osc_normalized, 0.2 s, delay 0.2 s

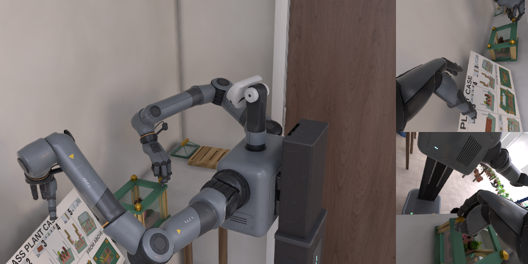R 405 10 185, 1 1 -100, -87 50 -1, 17, tips 17 28 124, 25 60 124, 6 62 125, -14 42 57. L 450 500 333, 1 -1 -100, -76 64 -1, 96, tips 17 13 122, 29 -106 123, 6 -107 125, -18 -107 121. Camera -452 1289 1015, 44 -81 -39, -88 -47 -3

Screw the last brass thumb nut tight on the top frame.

[0.000, 0.001, -0.027, 0.000, 0.000, 0.000, 0.95, 0.000, 0.000, 0.000, 0.000, 0.000, 0.000, 0.000, 0.000, 0.000, 0.000, 0.000, 0.000, 0.000, 0.000, 0.000, 0.000, 0.000, 0.000, -1.00, 0.000, 0.000, 0.000, 0.000, 0.000, 0.000, 0.000, 0.000, 0.000, 0.000, 0.000, 0.000]
